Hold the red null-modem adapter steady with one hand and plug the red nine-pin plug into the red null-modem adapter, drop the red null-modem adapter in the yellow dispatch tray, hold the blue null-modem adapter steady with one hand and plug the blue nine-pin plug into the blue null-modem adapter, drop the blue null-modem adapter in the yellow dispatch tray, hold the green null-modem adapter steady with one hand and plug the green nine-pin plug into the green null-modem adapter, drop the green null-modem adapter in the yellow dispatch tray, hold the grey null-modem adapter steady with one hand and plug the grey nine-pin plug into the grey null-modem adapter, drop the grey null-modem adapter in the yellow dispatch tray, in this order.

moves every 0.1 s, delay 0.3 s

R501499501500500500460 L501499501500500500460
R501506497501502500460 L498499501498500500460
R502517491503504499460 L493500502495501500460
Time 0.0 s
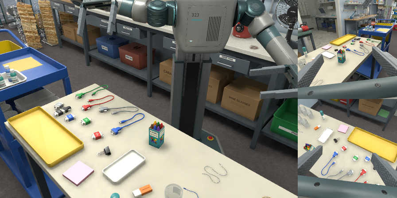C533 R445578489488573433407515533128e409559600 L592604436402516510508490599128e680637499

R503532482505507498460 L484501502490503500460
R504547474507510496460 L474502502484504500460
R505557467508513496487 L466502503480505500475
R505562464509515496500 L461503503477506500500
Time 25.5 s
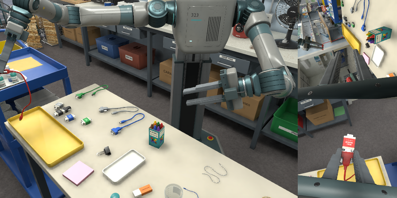C533 R365599447461580454458530586030e404576557 L530613427409534522530594482032e637623476

R504574522502527497500
R505574521502527498500
R505574521502527498500
R505573522501528499500
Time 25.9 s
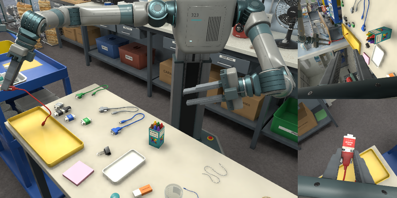C533 R363620452453582467486530594030e404576559 L530613427409534522530594482032e637623476

R505570521501527500500
R505560518501522501500
R504548513501516501500
R502537509
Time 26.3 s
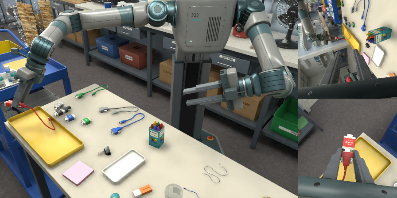C533 R364643458448584483514528595030e405583555 L530613427409534522530594482032e637623476

R502529505500505501500e504515490
R502518503
R502509502500501500514
R501502501500500500511
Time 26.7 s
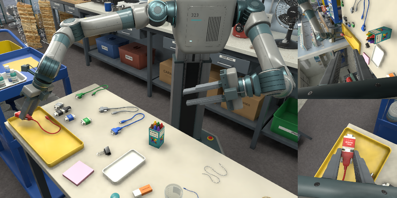C533 R365660462445583495533527591030e406592551 L530613427409534522530594482032e637623476

hold
hold
hold
hold
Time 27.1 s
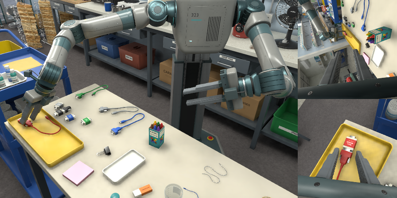C533 R365665463445583496534527590041e407593550 L530613427409534522530594482032e637623476

hold
R505484502
R510470502
R517456503500498500500
R523453505502495499500
R530461508504489498500
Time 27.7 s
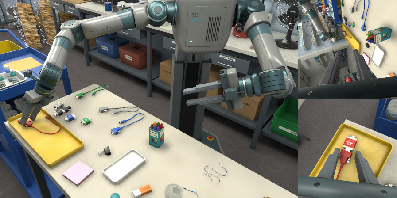C533 R366665463445583496534527590041e407593550 L530613427409534522530594482032e637623476

R536474510507484496500
R540488512508479496500
R541496512509477495500
R540501513509476496500
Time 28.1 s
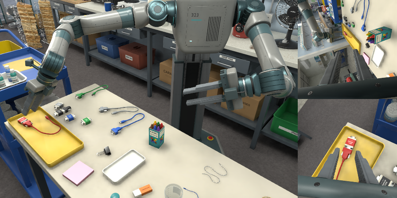C533 R371652464445584494530526592041e405587553 L530613427409534522530594482032e637623476

R541502513509476495500
R541503513508475496500
R541502513508475496500
R540503513507475496500
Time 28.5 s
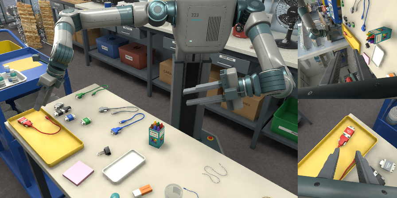C533 R383650467451586490509517598041e404580558 L530613427409534522530594482032e637623476

R539504513507475497500
R538506512506475497500
R536509511506475497500
R533514510505475497500
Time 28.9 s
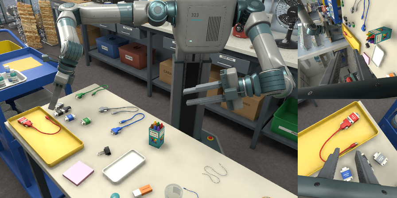C533 R395651470457589485484508598041e404574562 L530613427409534522530594482032e637623476

R528518508505476498500
R522521507504478498500
R517520505503482499500
R510514504502488499500
